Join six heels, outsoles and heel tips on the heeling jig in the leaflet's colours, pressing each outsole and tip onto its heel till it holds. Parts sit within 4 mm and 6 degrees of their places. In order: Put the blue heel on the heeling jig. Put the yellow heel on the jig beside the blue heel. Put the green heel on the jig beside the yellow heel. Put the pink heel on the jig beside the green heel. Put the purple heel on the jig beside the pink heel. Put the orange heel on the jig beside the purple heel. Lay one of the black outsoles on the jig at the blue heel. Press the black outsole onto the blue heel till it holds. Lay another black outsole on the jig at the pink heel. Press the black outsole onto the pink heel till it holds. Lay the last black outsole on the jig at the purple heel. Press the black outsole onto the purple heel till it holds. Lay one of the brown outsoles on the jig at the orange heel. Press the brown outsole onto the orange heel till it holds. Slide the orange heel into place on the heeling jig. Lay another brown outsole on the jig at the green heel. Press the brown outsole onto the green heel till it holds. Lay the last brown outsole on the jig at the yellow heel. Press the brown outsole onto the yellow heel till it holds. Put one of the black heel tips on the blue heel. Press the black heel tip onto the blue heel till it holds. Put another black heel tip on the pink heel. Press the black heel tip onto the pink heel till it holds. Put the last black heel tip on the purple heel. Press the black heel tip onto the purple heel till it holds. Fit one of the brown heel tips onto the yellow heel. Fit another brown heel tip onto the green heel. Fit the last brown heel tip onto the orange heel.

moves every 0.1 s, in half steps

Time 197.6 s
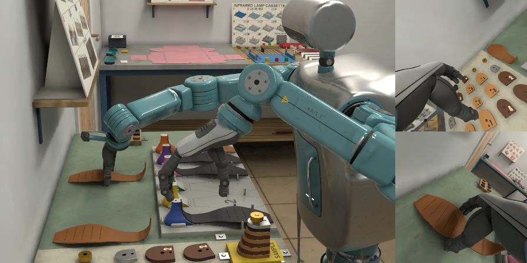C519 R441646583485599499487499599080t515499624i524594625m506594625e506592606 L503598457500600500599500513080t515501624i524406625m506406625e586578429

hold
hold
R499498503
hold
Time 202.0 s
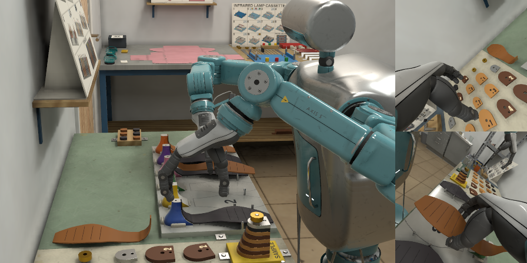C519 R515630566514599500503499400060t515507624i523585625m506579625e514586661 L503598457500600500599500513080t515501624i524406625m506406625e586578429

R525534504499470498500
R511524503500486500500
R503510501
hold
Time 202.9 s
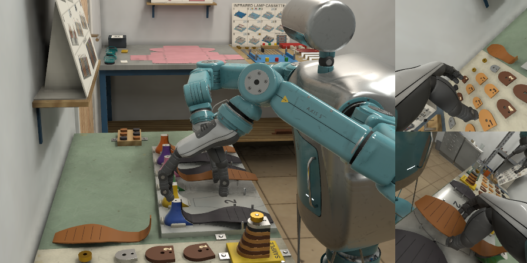C519 R516636566513599501513500401059t516507624i523585625m506578625e513590660 L503598457500600500599500513080t515501624i524406625m506406625e586578429

R491524496501498502500
R495522499
R497516499
R498512501
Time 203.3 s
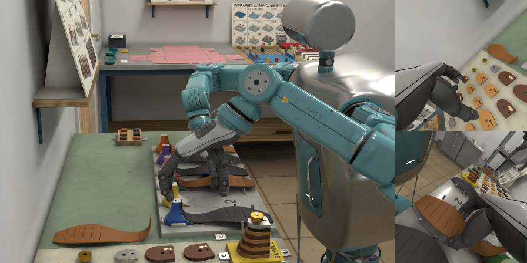C519 R515640565513599502514500401059t516507624i523585625m506578625e513592659 L503598457500600500599500513080t515501624i524406625m506406625e586578428

hold
R499504503
hold
R500502500
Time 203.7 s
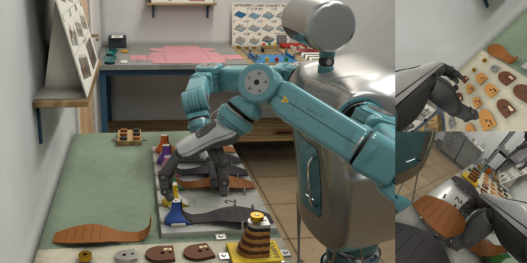C519 R515641566513599502514500401062t515505624i523586625m506579626e513592659 L503598457500600500599500513080t515501624i524406625m506406625e586578429

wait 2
Rt499509500i501497500
Rt499507500i500498500m500496499
Rt500503500i500499500m500498500
Rt500501500i499500500m500499500
Rt501500500i499500500m500501500
Rt500499500i500501500m500502500
Rt500499500i500502500m500502500
Rt500496500i500505500m500507500
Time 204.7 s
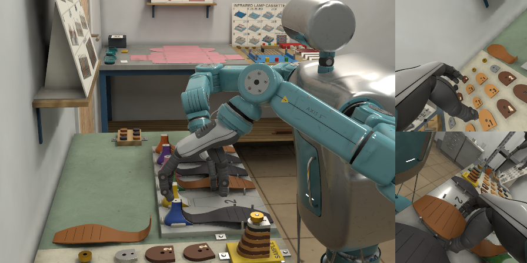C519 R515641566513599502514500401070t515501624i523589625m506582626e513593659 L503598457500600500599500513080t515501624i524406625m506406625e586578429

Rt500495500i500506500m500512499
Rt500497500i500503500m500510499
hold
R500498500t500501500
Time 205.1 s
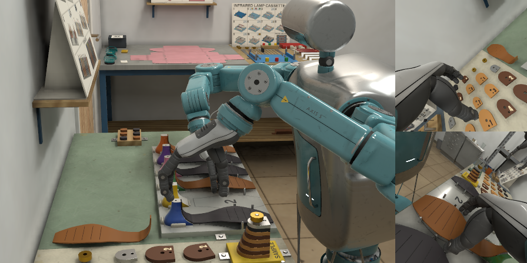C519 R515641566513599502514500401081t515497624i523594625m506593625e513593659 L503598457500600500599500513080t515501624i524406625m506406625e586578429

R500484500
R496470498498500501500t500503500
R471466482490502506500
R445470465480502509500
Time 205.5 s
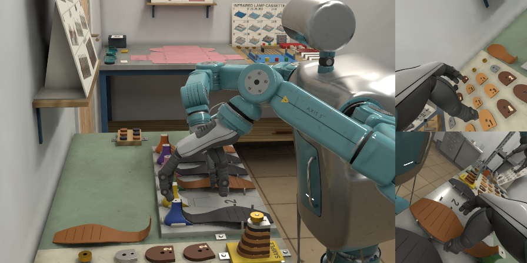C519 R513636564511599499513497401079t515500624i523594625m506594625e513591659 L503598457500600500599500513080t515501624i524406625m506406625e586578429

R427480454474502511500
R423490452472504512500e492520479
R443510466480502509500e495520484
R469528483490500506500
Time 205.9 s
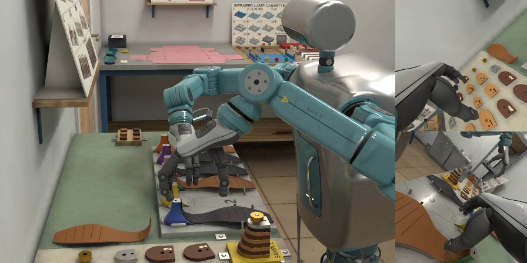C519 R498634554504598481513481403078t515500624i523594625m506594625e511595655 L503598457500600500599500513080t515501624i524406625m506406625e586578429

R487534494
R495528499
R500522500
R501526502
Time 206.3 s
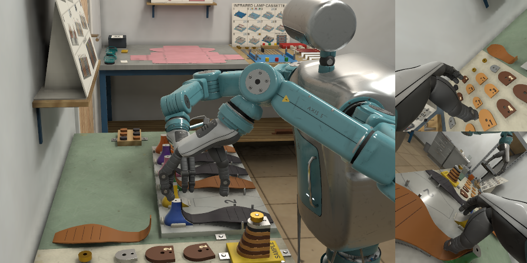C519 R496638553502598480513480403078t516500624i523594625m506594625e511597654 L503598457500600500599500513080t515501624i524406625m506406625e586578429

R501526502499500498500t499500501
hold
hold
R500510500
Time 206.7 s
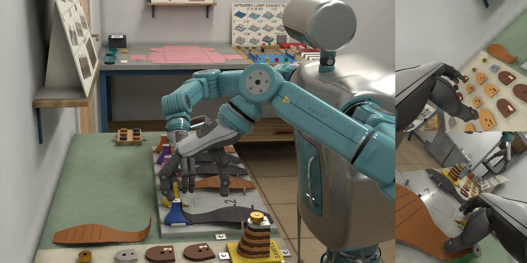C519 R496638553501598481512481402078t516501624i523594625m506594625e511597654 L503598457500600500599500513080t515501624i524406625m506406625e586578429

R502496503t499500500
R516480512500498496500
R536470523508498493500
R561482536517498490500e506466522
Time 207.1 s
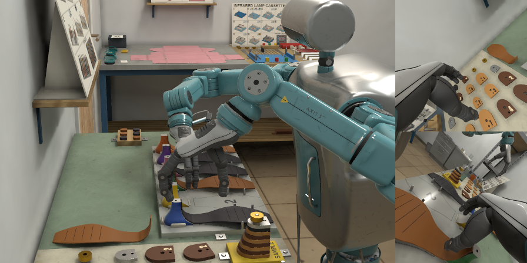C519 R500635556504599484513484402078t515501625i523594625m506594625e511595656 L503598457500600500599500513080t515501624i524406625m506406625e586578428

R574502547525500488500
R567518544525500488500
R552528534520498491500
R530532520
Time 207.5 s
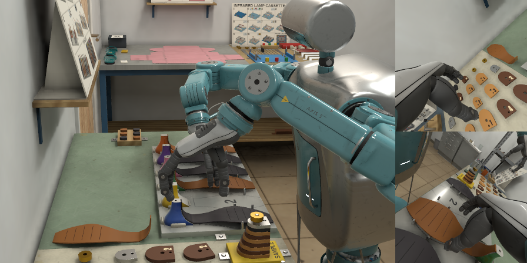C519 R514638565512599501512499401078t515501625i523594625m506594625e513591660 L503598457500600500599500513080t515501624i524406625m506406625e586578428

R510530506
R502518499
R500508500
hold
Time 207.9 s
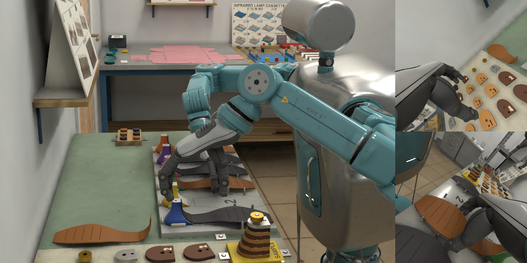C519 R515642566513599502513500401078t515501625i523594625m506594625e513593660 L503598457500600500599500513080t515501624i524406625m506406625e586578428

hold
Rt500502500i500496500m500497500
Rt500504500i500494500m500495500
Ri500494500m500495500
Rt500504500i500499500m500495500
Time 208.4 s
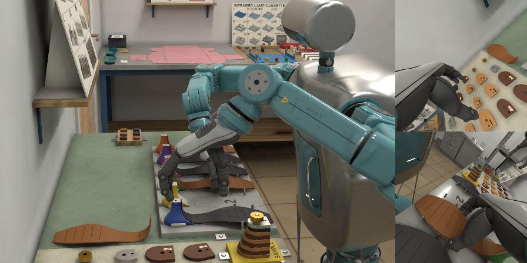C519 R515642566513599502513500401072t515503624i523591625m506589625e513593660 L503598457500600500599500513080t515501624i524406625m506406625e586578428

Rt500499500m500495500
Rm500495500
Rm500495500
Ri500498500m501500500
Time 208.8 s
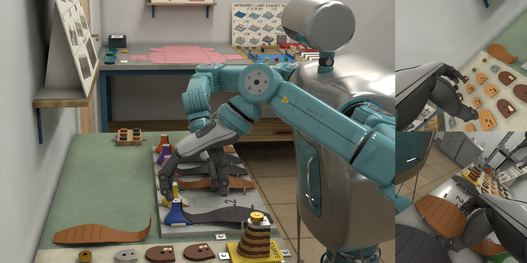C519 R515642566513599502513500401071t515502624i523592625m506584625e513593660 L503598457500600500599500513080t515501624i524406625m506406625e586578428

Rt501505500i500496501m500499500
Rt501507501i500495501m500498500
R500498500
R500494500t500506500i500495500m500497500
R500490500
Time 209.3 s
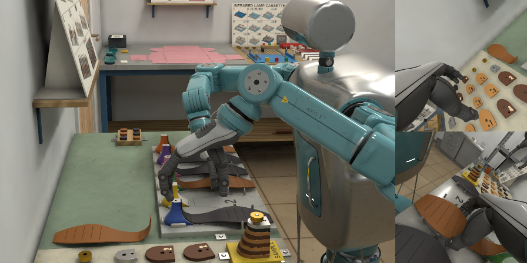C519 R515641566513599502513500401068t515504625i524590625m506584625e513593660 L503598457500600500599500513080t515501624i524406625m506406625e586578429

R500486500
R500486500
hold
hold
